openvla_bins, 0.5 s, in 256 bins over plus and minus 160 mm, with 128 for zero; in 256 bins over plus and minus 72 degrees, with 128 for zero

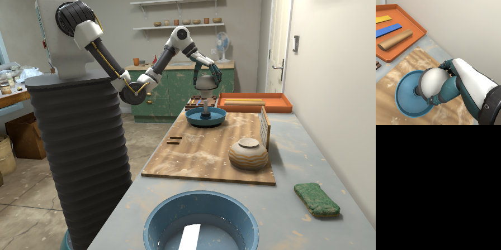R 83 -193 1063, 5 93 36, 99 0 -14, 87, tips 15 -4 125, 22 97 125, 4 98 125, -12 94 122, -28 94 107. Base. Camera 412, -5 -93 -36

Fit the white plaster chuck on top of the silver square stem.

125 133 129 128 129 129 192 128 128 128 128 128 128 128 128 128 128 128 128 128 128 128 128 128 128
